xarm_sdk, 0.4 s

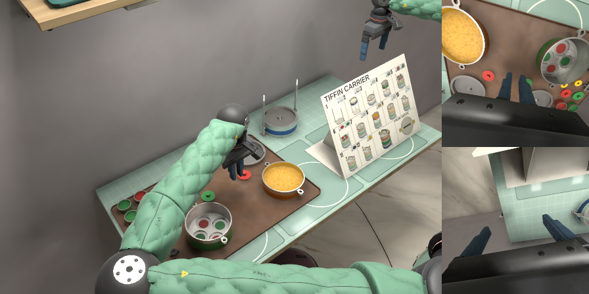R 732 -519 241, 0 0 -100, 1 100 0, 110. L 670 224 143, 0 0 -100, 6 100 0, 16. Base. Camera 65 690 946, 61 -42 -67, -62 -78 -8
right.set_servo_cartesian([731.9, -519.4, 240.7, 180.0, -0.2, 179.6])
right.set_gripper_position(850)
left.set_servo_cartesian([670.0, 224.3, 143.2, -179.9, 0.2, 176.5])
left.set_gripper_position(121)
base.move(0.0, 0.0, 0.0)

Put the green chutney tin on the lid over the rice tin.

right.set_servo_cartesian([731.7, -519.2, 240.9, 179.9, -0.2, 179.6])
left.set_servo_cartesian([637.0, 291.9, 115.3, -180.0, -0.1, 176.5])
